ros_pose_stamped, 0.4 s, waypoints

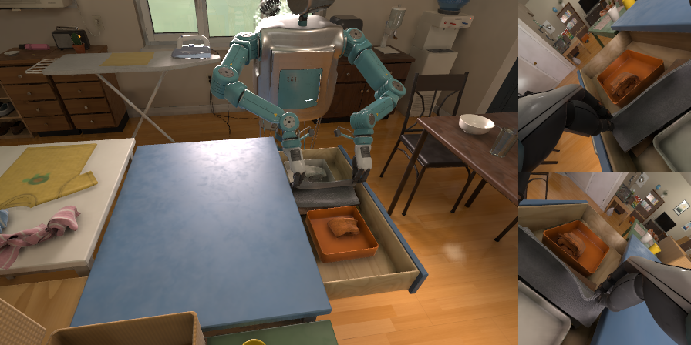R 613 -120 120, -4 3 -100, 100 -1 -4, 0, tips 13 39 124, 21 48 125, 4 48 126. L 621 106 115, -4 -4 -100, -100 1 4, 0, tips 15 -42 125, 22 -52 126, 5 -47 125. Base. Camera 1345 -375 785, -77 12 -63, 15 99 1
right_pose: {position: {x: 0.6126, y: -0.1201, z: 0.1204}, orientation: {x: -0.712, y: -0.701, z: 0.002, w: 0.025}}
right_gripper: {position: 0.0000}
right_thumb: {thumb_x: 0.0134, thumb_y: 0.0392, thumb_z: 0.1243}
right_index: {index_x: 0.0214, index_y: 0.0479, index_z: 0.1249}
right_middle: {middle_x: 0.0039, middle_y: 0.0479, middle_z: 0.1256}
left_pose: {position: {x: 0.6205, y: 0.1065, z: 0.1153}, orientation: {x: 0.702, y: -0.712, z: -0.001, w: 0.027}}
left_gripper: {position: 0.0000}
left_thumb: {thumb_x: 0.0148, thumb_y: -0.0415, thumb_z: 0.1248}
left_index: {index_x: 0.0216, index_y: -0.0519, index_z: 0.1261}
left_middle: {middle_x: 0.0051, middle_y: -0.0470, middle_z: 0.1247}
base: {forward: 0.0000, left: 0.0000, turn_left: 0.000}

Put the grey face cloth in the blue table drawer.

right_pose: {position: {x: 0.6286, y: -0.1198, z: 0.1110}, orientation: {x: -0.711, y: -0.699, z: 0.045, w: 0.057}}
right_thumb: {thumb_x: 0.0202, thumb_y: 0.0778, thumb_z: 0.1020}
right_index: {index_x: 0.0179, index_y: 0.0229, index_z: 0.1108}
right_middle: {middle_x: 0.0055, middle_y: 0.0334, middle_z: 0.1167}
left_pose: {position: {x: 0.6375, y: 0.1059, z: 0.1065}, orientation: {x: 0.701, y: -0.710, z: -0.044, w: 0.058}}
left_gripper: {position: 0.0002}
left_thumb: {thumb_x: 0.0202, thumb_y: -0.0823, thumb_z: 0.1010}
left_index: {index_x: 0.0182, index_y: -0.0236, index_z: 0.1103}
left_middle: {middle_x: 0.0049, middle_y: -0.0346, middle_z: 0.1170}
base: {forward: 0.0001, left: -0.0005, turn_left: 0.000}
